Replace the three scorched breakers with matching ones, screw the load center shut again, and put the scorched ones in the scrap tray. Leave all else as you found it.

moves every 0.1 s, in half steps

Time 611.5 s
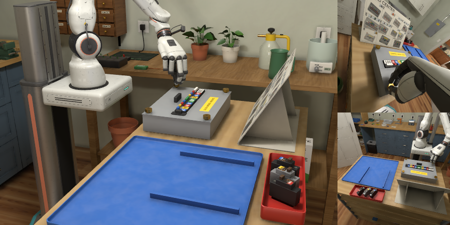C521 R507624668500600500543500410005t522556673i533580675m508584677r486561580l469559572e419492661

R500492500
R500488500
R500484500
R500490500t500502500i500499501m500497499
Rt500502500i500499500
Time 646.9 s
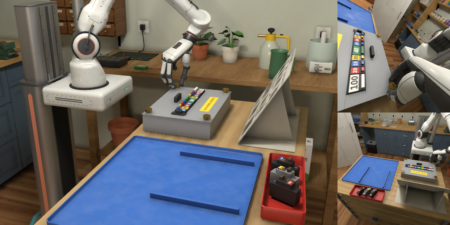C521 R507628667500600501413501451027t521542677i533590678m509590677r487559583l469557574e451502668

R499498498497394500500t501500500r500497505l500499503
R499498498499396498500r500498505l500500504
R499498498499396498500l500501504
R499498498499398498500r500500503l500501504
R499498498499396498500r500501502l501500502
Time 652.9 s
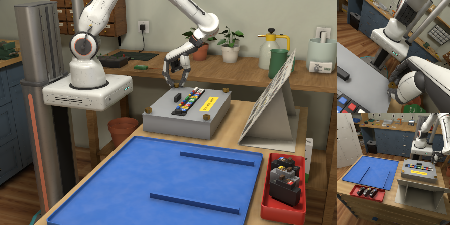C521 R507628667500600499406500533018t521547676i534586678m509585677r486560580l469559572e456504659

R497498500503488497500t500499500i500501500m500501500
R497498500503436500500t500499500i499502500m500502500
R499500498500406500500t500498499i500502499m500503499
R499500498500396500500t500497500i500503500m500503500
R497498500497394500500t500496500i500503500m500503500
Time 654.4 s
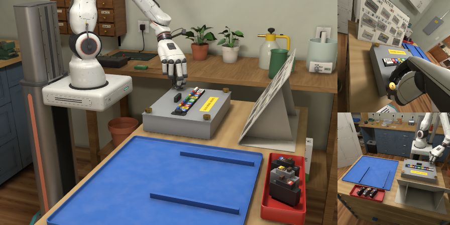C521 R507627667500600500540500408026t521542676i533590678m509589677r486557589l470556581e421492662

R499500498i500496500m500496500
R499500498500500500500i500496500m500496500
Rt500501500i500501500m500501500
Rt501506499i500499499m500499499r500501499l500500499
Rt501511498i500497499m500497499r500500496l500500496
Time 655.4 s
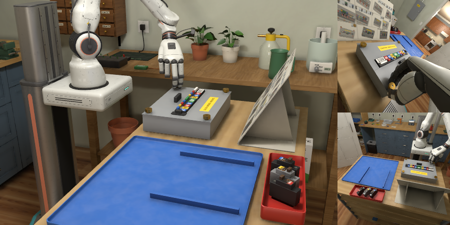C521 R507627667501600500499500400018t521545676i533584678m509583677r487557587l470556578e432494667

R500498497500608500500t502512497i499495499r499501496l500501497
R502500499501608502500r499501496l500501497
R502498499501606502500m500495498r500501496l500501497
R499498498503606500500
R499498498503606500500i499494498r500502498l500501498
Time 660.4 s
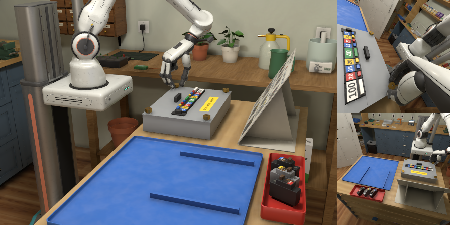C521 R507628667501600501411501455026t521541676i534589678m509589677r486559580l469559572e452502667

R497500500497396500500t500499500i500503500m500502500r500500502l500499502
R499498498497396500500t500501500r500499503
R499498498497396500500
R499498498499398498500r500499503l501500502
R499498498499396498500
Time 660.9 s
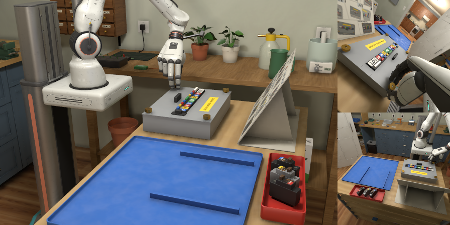C521 R507628667500600501487501401029t521541676i534591678m509591677r486558583l469558575e435496668

R497500500499396498500r500499510l501497509
R496500501499424498500t500504500i500496500m500496500l501497509
R497500500500458497500t500500501
R500500500502484499500t500499500
Ri500496500m500496500
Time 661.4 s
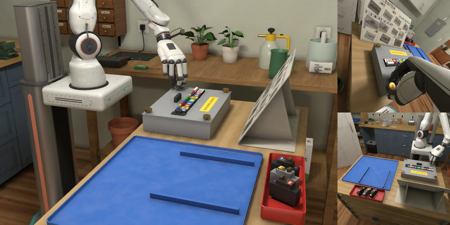C521 R507628667500600500544500410025t521541677i534588678m509587677r486557593l470555584e420492662

Rm500496501
Ri500496500
Rt501505500i500499500m500500499
Rt501510498i499498499m500498498r500500497l501501497
R499500498500502500500t501514497i499496498m500496497r500500496l501501496
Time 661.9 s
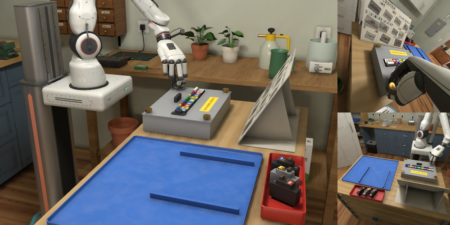C521 R507627667500600500544500410020t521543676i534585678m509584677r486557593l470555584e420492662

R499500498500536500500t501511497r500500496
R500498497500580500500t501511498i499495499m500495499r500500496l501501496
R500498497500602500500m500496499r500500496
R500498497500608500500r500500496l501501497
R500498497501606502500t501511497i499495498r500501496l500501497
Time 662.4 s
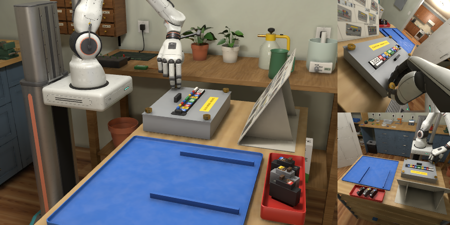C521 R507627667501600500476500403018t521545677i533584678m509583677r486557586l471557578e437496669

R500500497501606502500r499501496l500500497
R500500500501606502500r499501496l500501497
R500498500501606502500t502511497r499501497l500501497
R499498498501606502500
R499498498503606500500m500494498r500502498l500501498
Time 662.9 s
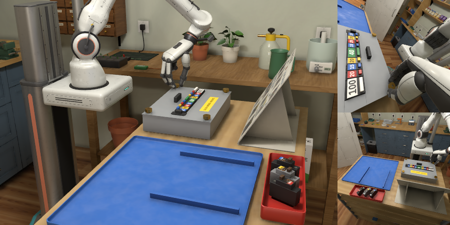C521 R507628667500600499405500468017t521546676i533584678m509584677r486559581l469559573e454503666

R499498498503606500500
R499498498503604500500t502509498i499495499m500495498
R499498498502572499500t501504499i500498499m500498499r499500500
Rt499500500i500500499m500501500r500499501l500499501
R499498498502470499500t500499500i500501500m500501500
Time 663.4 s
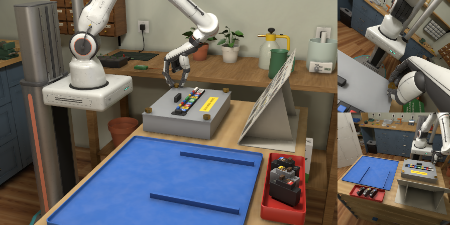C521 R507628667500600499407500537018t521545676i534585678m509584677r486560580l469559572e456504658

R499498498503422500500t500498500i500502500m500502500
R499500498500400500500t500497500i500502500m500502500l501500500
R499500498500396500500t500496500i500503500m500504500
R499500498500394500500
R499500498497396500500t499497500
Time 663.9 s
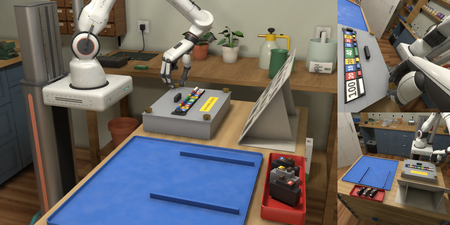C521 R507628667501600502411501454026t521542676i534589678m509589678r486559581l469559573e452502667

R497498500497396500500
R499498498497396500500t499500500i500501500
R499498498499396498500t500502500m500499500
R499498498499396498500i500501500m500500499r500500501l500500501
R499498498499396498500i500501500
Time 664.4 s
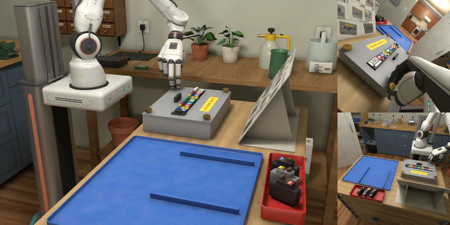C521 R507628667500600501479501402027t520541676i534590677m509589678r486559581l469559573e435495668

R497500500499398498500t501501500m500499500r500498511l501497510
R496500501499426498500t501500500i500497500m500497501r500498512l501497511
R497500500500464497500i500497501l501498509
R500500500500488497500m500496500
R499500498i500496500m500496500
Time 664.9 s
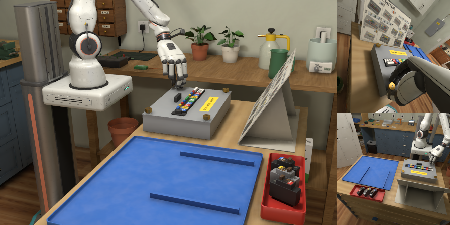C521 R507627667500600500543500410024t521541676i533588678m509587678r486557593l470555584e421492662

R499500498500500500500t500501500i500499500m500499500
Rt500507499i500497499m500498499r500501498l500500498
Rt501512498i499496499m500496498r500500496l501500496
R499500498500502500500t500507499i500498499m500498499r500500496l501501496
R500500497500536500500m500498499r500500496l501501496
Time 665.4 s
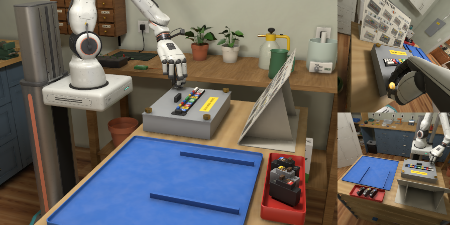C521 R507627667500600500540500408019t521544676i533585678m509584677r486557590l470556581e421492662

R500500497500578500500t501506498i500498499m500497499r500500496l501501496
R502500499500600500500t501508498i499497499r500500496
R502500499500606500500t502509498r500501496l500501497
R500500497501606502500t502511497i499496499m499496498r499501496l500501497
R500500497501606502500t503511497r499501496l500501497
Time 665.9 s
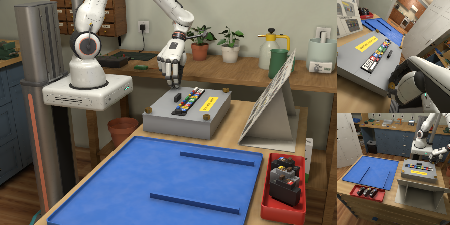C521 R507628667501600500458500409018t520545676i533585677m509584677r486558584l470558576e441498670

R502498499501608502500t503512497i499495499m499495498r499501496l500501497
R502498499501608502500
R500498497503606500500t502511497r500502498l500501498
R499498498502606499500
R499498498502606499500
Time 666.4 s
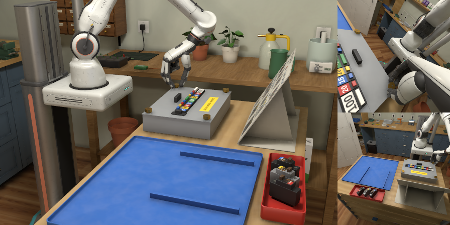C521 R507628667501600499401500487017t521546676i533585678m508584677r486559580l469559572e455504664

R499498498503604500500t502508498r500502499
R499498498504572499500t501503499i500498499m500498499r500501500
Rt500499500i500501500m500501500r500499500
R499498498502472499500m500501500
R499500498502424499500t501499500i500502500m500502500
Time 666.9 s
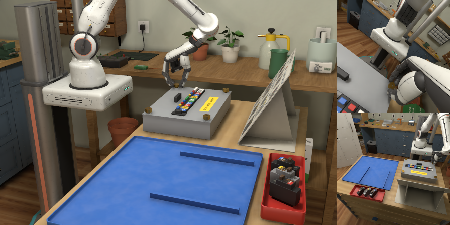C521 R507628667500600500402500521020t521544676i533587678m508585677r486559580l469559572e456504659

R499500498500400500500t500498500i500502500m500502500
R499500498500394500500t500496500i500503500m500503500
R499500498497396500500i500503500m500503500
R499500498497396500500t500497500i500503500
R499500498497394500500t500499500m500501500
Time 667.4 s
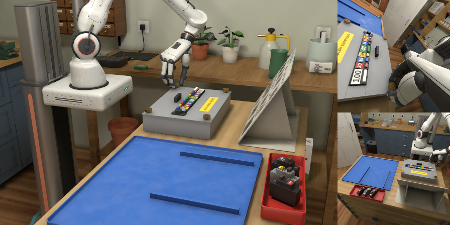C521 R507628667500600501428501430028t521540676i533590678m508589677r486559580l469559572e450501668

R499498498499396498500t500502500
R499498498499394498500m500499500
R499500498499396498500
R499500498499396498500
R497500500499398498500t500500501m501499501r500498510l501497509
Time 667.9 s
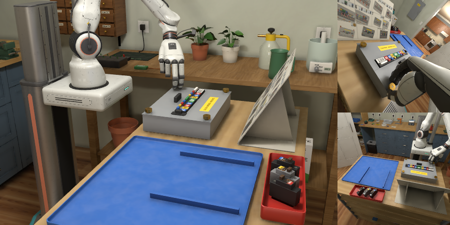C521 R507628667500600500518500402027t521542676i533591678m508588678r486559580l469559572e430494666

R497500500499426498500t500499501i501497501m501496501r500498514l501496513
R497500500499462498500
R499500498502486499500i500496500m500496500
Rt500502499m500499499
R499502498t501507499i499497499m500497499r500500499l500500499
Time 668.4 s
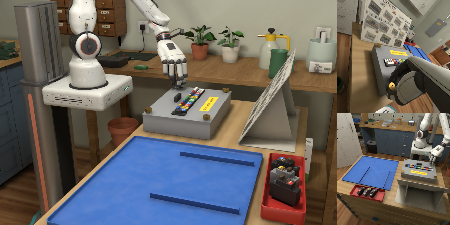C521 R507627667500600500544500410023t521542677i534587678m509584678r486557594l470555585e420492662

Rt501512498i499495499m500495498r500500496l501501496
R499500498500504500500t501512497
R500500497500536500500t501507499i500499500m500497499r500500496l501501496
R500500497500578500500t501506498i500499499r500500496l500501496
R502500499498602501500t502508498i500499499m499497498r500500496
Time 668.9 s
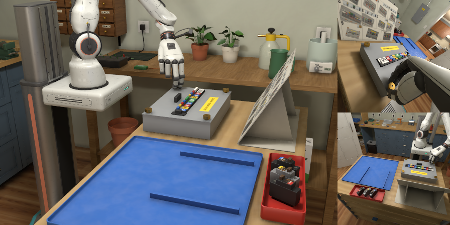C521 R507627667501600501517501401019t520543677i533585678m509583678r486557588l470556580e427493665

R502500499498608501500t502511497i500497499m499495498r500501496l500501497
R502500499500606500500t502512498m499494498l500501497
R502500499501606502500t503512497i500496499m500493498r499501497l500501497
R502500499501608502500t505513497m500492497r499501497l500501497
R500500497501608502500t506513497i499496499m500492497r499501497
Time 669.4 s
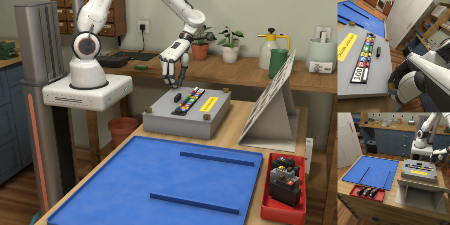C521 R507628667501600499420500441017t518546676i534583677m509584678r486558582l469558574e449501669

R499500498503608500500r500502497l500501498
R499500498503608500500
R500500497502606499500t509512497i499495499m499491496r500502498
R500500494502604499500t509510498i499495499m499494498
R499500496503572500500t505504499i499498499m500498499r499500500
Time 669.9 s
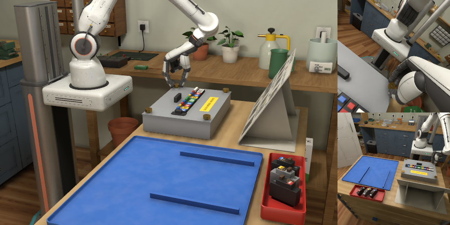C521 R507628667500600499405500532016t517546676i534584678m509583678r486561580l469559573e456504660

Rt499500500i500500499m500499500r500499501
R499502498502476499500t499499500i500501500m500500499
R499502498502434499500t500498500i500502500m500501500
R499502498502414499500t500497500i500502500m500502500
R499502498500412500500t505501500i499500500m500499499r500498510l501497510
